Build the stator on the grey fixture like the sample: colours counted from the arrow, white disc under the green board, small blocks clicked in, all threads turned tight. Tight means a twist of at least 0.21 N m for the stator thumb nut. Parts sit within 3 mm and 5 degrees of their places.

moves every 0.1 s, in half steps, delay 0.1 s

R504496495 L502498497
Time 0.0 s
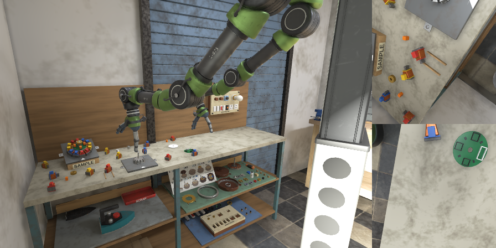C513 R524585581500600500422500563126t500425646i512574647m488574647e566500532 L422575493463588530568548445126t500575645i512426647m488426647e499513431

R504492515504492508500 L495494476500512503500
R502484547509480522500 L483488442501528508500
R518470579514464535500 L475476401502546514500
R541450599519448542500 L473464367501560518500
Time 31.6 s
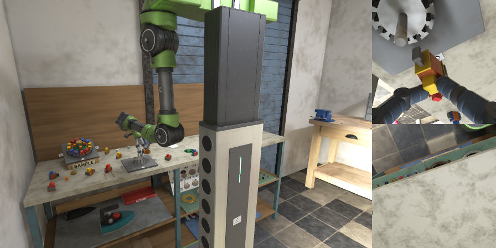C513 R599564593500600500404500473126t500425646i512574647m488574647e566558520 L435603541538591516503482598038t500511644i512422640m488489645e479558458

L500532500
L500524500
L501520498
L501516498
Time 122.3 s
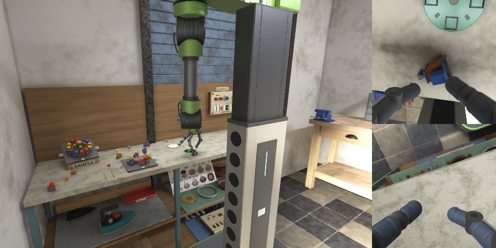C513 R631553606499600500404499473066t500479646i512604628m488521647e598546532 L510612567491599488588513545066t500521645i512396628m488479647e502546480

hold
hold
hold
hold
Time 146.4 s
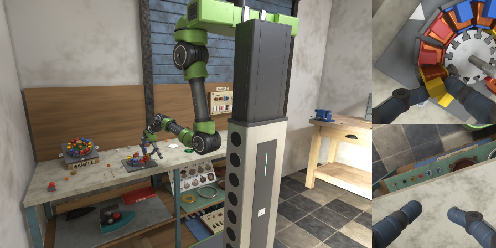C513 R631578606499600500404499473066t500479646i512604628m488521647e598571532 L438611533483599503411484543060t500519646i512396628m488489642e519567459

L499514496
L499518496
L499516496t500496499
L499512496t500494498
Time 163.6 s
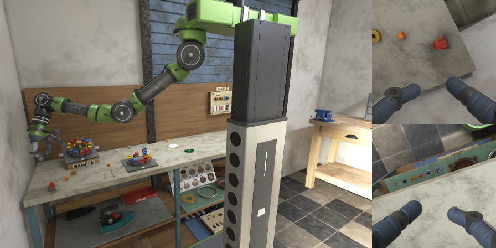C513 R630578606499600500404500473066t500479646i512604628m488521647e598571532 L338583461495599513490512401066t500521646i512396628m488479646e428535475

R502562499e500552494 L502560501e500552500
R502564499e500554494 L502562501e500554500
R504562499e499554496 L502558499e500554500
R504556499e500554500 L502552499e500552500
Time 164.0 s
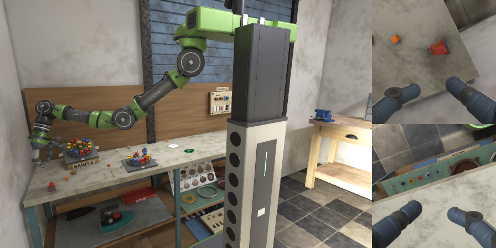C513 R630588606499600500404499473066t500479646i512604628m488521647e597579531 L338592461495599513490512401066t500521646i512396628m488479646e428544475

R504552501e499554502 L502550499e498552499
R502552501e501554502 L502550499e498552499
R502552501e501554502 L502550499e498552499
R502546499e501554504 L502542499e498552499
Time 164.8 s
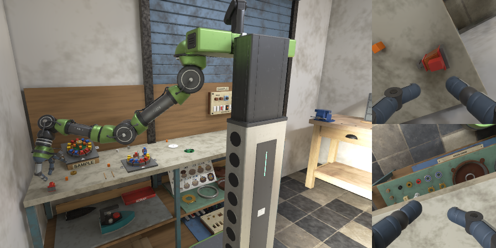C513 R630603606500600500404500473066t500479646i512604628m488521647e598595532 L338607461495599513490512401066t500521646i512396628m488479646e428560475

hold
L510520503
L515540504500498500500
L515552506
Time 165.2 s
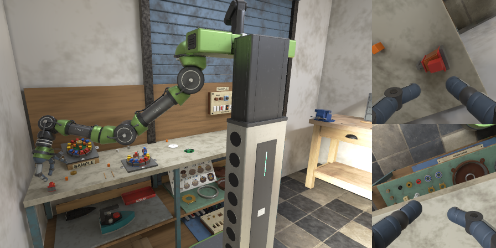C513 R630603606499600500404500473066t500479646i512604628m488521647e598596532 L338609461495599513490512401066t500521646i512396628m488479646e428560475

L512550503
L508534502
hold
hold
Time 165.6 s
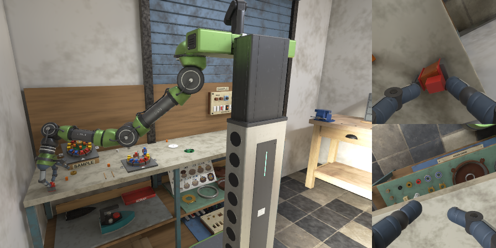C513 R630603606499600500404500473066t500479646i512604628m488521647e598596532 L340616462495599513491512401066t500521646i512396628m488479646e430563476

L502500499
hold
hold
Lt500495500m500509498
Lm500512496
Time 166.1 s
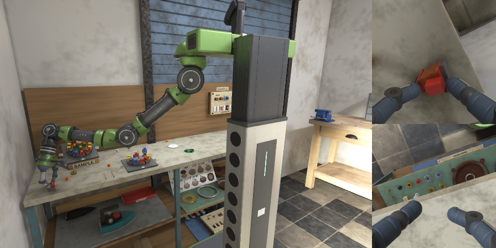C513 R630603606499600500404500473066t500479646i512604628m488521647e598596532 L340617462495599513491512401066t500521646i512396628m488479646e431563476

Lm500512496
Lm500511495
Lt500497499m500511495
Lt500495499m500511495
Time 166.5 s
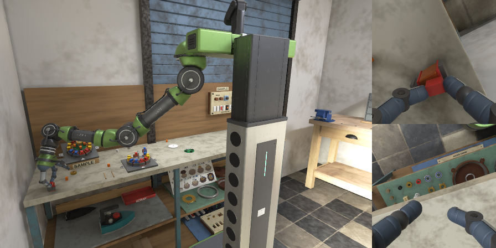C513 R630603606499600500404500473066t500479646i512604628m488521647e598596532 L340617462495599513491512401058t500518646i512396628m488489643e431563476

Lt500492498m500511495
Lt500489497
Lt500487496m500511495
Lt500485495
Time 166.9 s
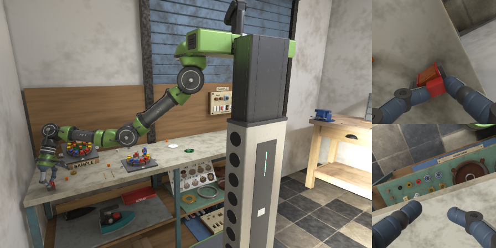C513 R630603606499600500404500473066t500479646i512604628m488521647e598596532 L340617462495599513491512401057t500518646i512396628m488491642e430563476

hold
hold
L500464500503486505500
L491430502505470512500
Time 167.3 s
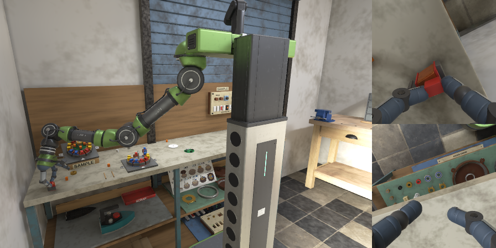C513 R630603606499600500404500473066t500479646i512604628m488521647e598596532 L340617462495599513491512401056t500515646i512396628m488489643e430563476

L464404517512452532500
L436398534521438552500
L420408554529430568500
L417422568535424574500
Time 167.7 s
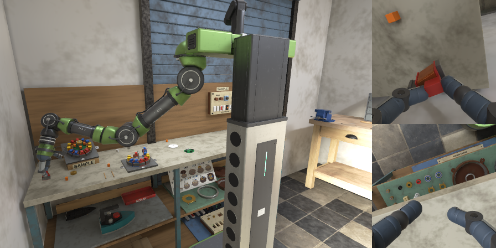C513 R630603606499600500404500473066t500479646i512604628m488521647e598596532 L332602466472595516515521403056t500515646i512396628m488489643e430562476

L436446582543420570500
L459466588551418564500
L489486590557414556500
L514498589561412548500
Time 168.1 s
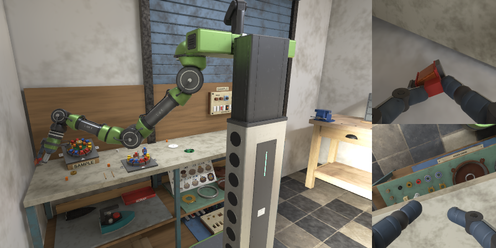C513 R630603606500600500404500473066t500479646i512604628m488521647e598596532 L321594479432572513541553425056t500515646i512396628m488489643e434566480

L536504585566410539500
L554504582568408532500
L568502575570408526500
L579502572571408520500
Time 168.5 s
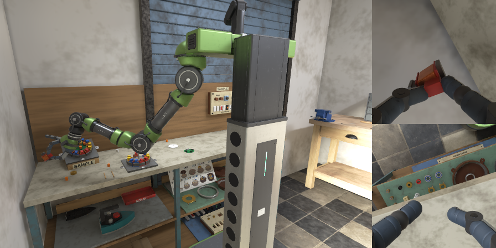C513 R630603606500600500404500473066t500479646i512604628m488521647e598596532 L326594493415552496552582476056t500515646i512396628m488489643e444575486

L589500569572408516500
L596498566573408512500
L604494567575410507500
L610492568578412503500
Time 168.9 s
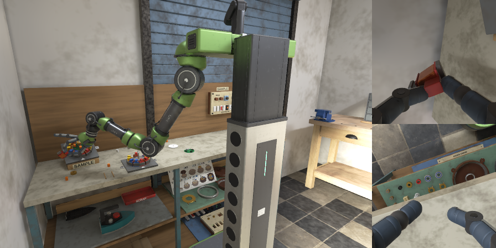C513 R630603606500600500404500473066t500479646i512604628m488521647e598596532 L340594504419551472540584536056t500515646i512396628m488489643e454582491

L619490573580414497500
L626490577581416492500
L632488579580422483500
L636488580575428475500
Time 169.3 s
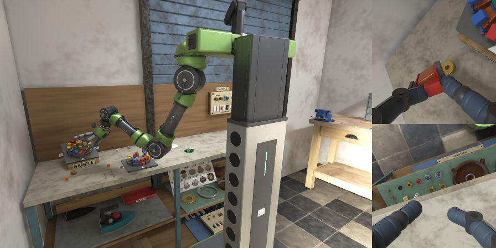C513 R630603606500600500404500473066t500479646i512604628m488521647e598596532 L359593516436567463512556582056t500515646i512396628m488489643e463586494

L639488576569436469500
L642488573562442465500
L643490567557446460500
L645494561552448454500
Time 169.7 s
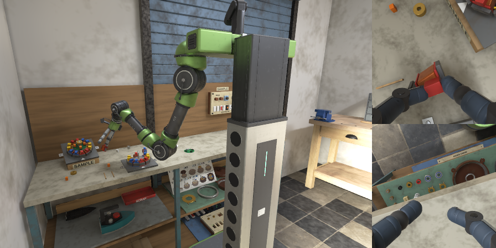C513 R630603606499600500404500473066t500479646i512604628m488521647e598596532 L382592529461588474485521597056t500515646i512396628m488489643e469588495

L641510554548448449500
L630528549539448449500
L596552535529454456500
L558564523517462468500
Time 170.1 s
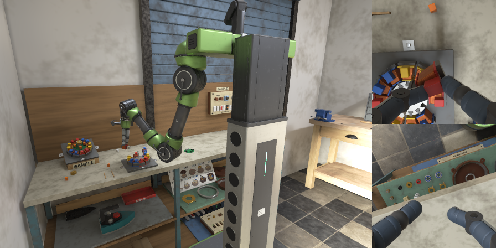C513 R630603606499600500404499473066t500479646i512604628m488521647e598596532 L405594539491599492460504592056t500515646i512396628m488489643e475591494

L526552509509476482500
L510530503
hold
hold
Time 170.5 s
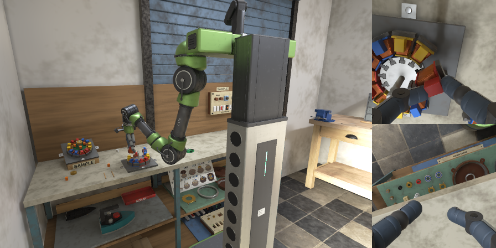C513 R630603606499600500404499473066t500479646i512604628m488521647e598596532 L411602541503600497449504586056t500515646i512396628m488489643e481592491

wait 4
L499498498
hold
hold
hold
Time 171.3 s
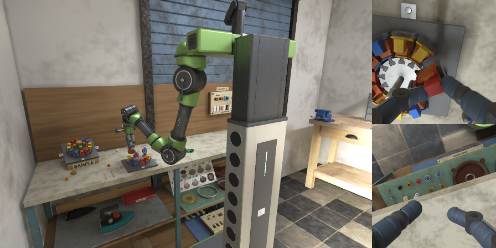C513 R630603606499600500404499473066t500479646i512604628m488521647e598596532 L410602541503600497449504586056t500515646i512396628m488488643e481592491

L503500497505502505500
L505504495509502511500
L507512496509502511500
L505520497
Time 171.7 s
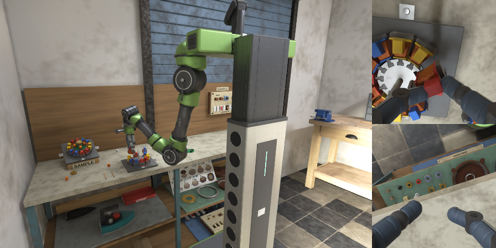C513 R630603606499600500404499473066t500479646i512604628m488521647e598596532 L411603541500600500449500586056t500515646i512396628m488488643e482593490

L502526499
L501528498
L501524498
L501518498
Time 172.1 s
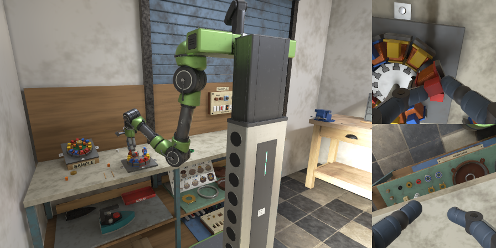C513 R630603606499600500404499473066t500479646i512604628m488521647e598596532 L411607541498600502449497586056t500515646i512396628m488488643e486594488

L501516498
L502514499
L502510499
hold
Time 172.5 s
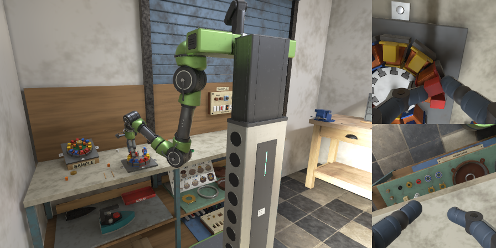C513 R630603606499600500404499473066t500479646i512604628m488521647e598596532 L411610541498600502450497586056t500515646i512396628m488488643e488594487

hold
hold
L501504498
L501510498
L501516498
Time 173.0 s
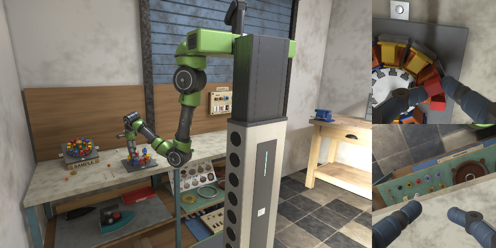C513 R630603606499600500404499473066t500479646i512604628m488521647e598596532 L411611541497600502450497586056t500515646i512396628m488488643e488594486

L501518498
hold
hold
hold
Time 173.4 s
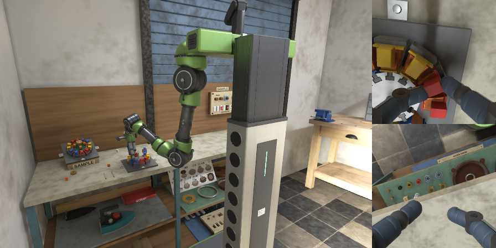C513 R630603606499600500404499473066t500479646i512604628m488521647e598596532 L411614541498600502449497586056t500515646i512396628m488488643e489594486

hold
Lt500508500m500495499
Lt500507499
Lt500505498m500495499
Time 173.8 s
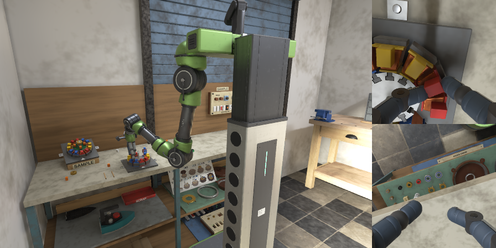C513 R630603606499600500404499473066t500479646i512604628m488521647e598596532 L411614541498600502449497586059t500518646i512396628m488487642e489594486

L500500500t500506499m500495499
Lt500502500m500492502
Lt500500501m500496503
Lt500498501m500499502
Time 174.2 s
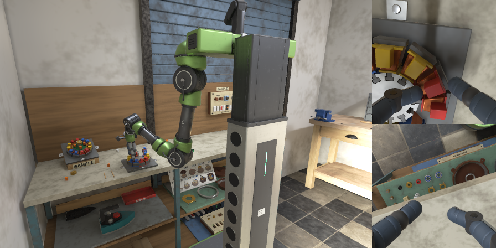C513 R630603606499600500404499473066t500479646i512604628m488521647e598596532 L411614541497600502449497586068t500523645i512396628m488481642e489594486

Lm500503502
Lm500503502
Lt500499500m500504501
L501502498m500502502
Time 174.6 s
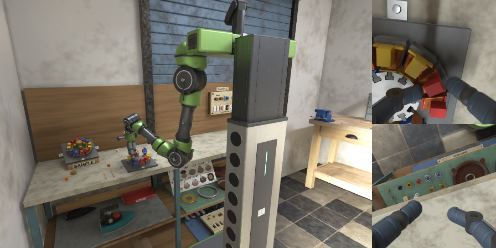C513 R631603606499600500404499473066t500479646i512604628m488521647e598596532 L411613541498600502450497586065t500521646i512396628m488483644e489594486

Lm500499502
Lm500494503
Lm500490503
L502484501499502502500m500488503
L504450501496504501500m500488503
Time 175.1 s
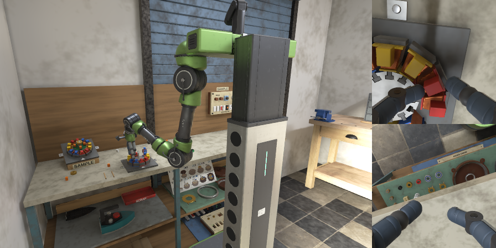C513 R631603606499600500404499473066t500479646i512604628m488521647e598596532 L411613541498600502450497586064t500521646i512396628m488483645e489594486

L510420524486516504500m500488502
L522404562472534511500m500499500
L537420604459552520500m500505499
L551448637449566527500m500507499
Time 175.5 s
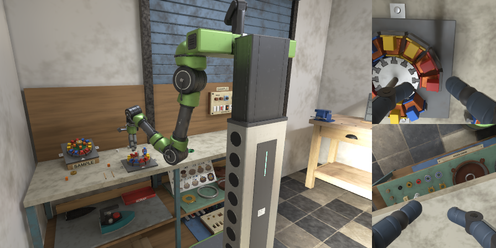C513 R630603606499600500404500473066t500479646i512604628m488521647e598596532 L412602546493600493460504592070t500521646i512396628m488472648e483593491

L557482651447570533500m500506499
L561508654452570536500
L553532629466556534500
L538556587479538523500
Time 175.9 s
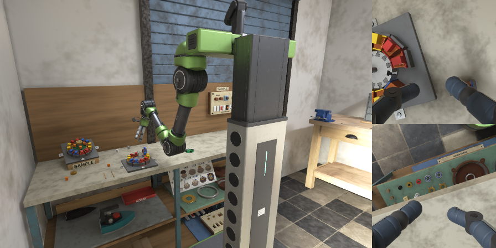C513 R630603606499600500404500473066t500479646i512604628m488521647e598596532 L421599570469591472494528596067t500521646i512396628m488478647e480589507

L520558547490520514500
L508542517
L501520504
hold
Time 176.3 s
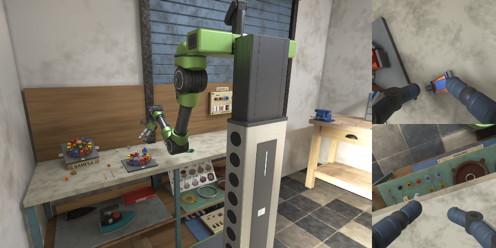C513 R631603606499600500404499473066t500479646i512604628m488521647e598596532 L424607579458585470503535594066t500521646i512396628m488479647e485588510

L501502498
hold
L501502498
L499520498
L499538496
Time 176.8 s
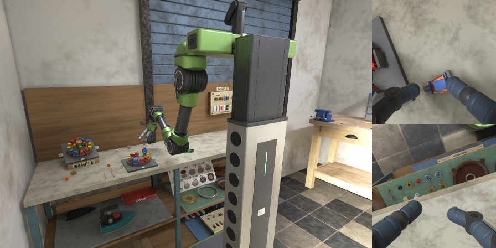C513 R631603606499600500404499473066t500479646i512604628m488521647e598596532 L424607579457585470503534594066t500521646i512396628m488479647e485589510

L497550495
L497546495
L499532496
hold
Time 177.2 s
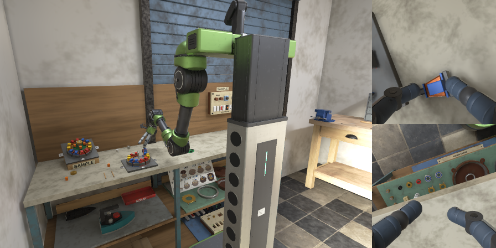C513 R631603606499600500404499473066t500479646i512604628m488521647e598596532 L423614579458585470503534594066t500521646i512396628m488479647e486590508

hold
hold
hold
Lt500495500m500506500
Lm500512496
